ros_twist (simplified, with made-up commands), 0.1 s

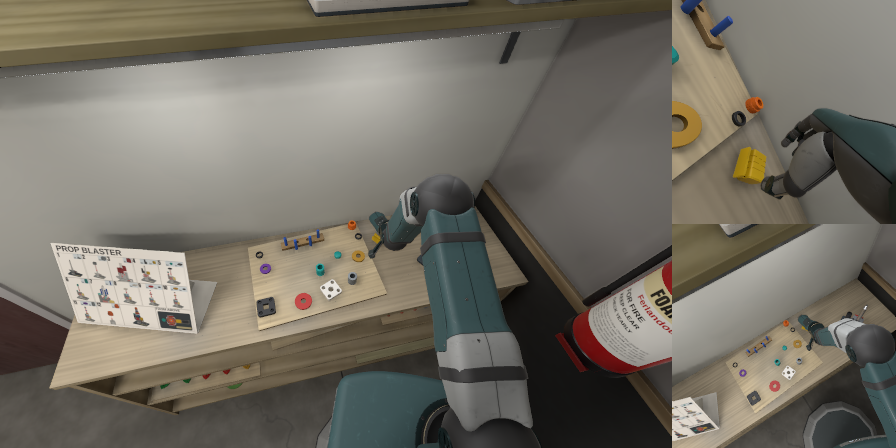R 691 148 74, 36 -21 -91, 79 58 19, 35, tips 15 12 124, 15 81 126, 7 43 74. Base. Head 11 51. Camera 14 187 927, 61 12 -78, 19 -98 0

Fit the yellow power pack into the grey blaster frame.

twist: {linear: {x: 0.009, y: 0.002, z: -0.093}, angular: {x: -0.83, y: -0.16, z: 0.73}}
gripper: {position: 0.035}
thumb: {thumb_x: 0.000, thumb_y: 0.000, thumb_z: 0.000}
index: {index_x: 0.000, index_y: 0.000, index_z: 0.000}
middle: {middle_x: 0.000, middle_y: 0.000, middle_z: 0.000}
cmd_vel: {linear: {x: 0.000, y: 0.000}, angular: {z: 0.00}}
head: {pan: 0.00, tilt: 0.00}
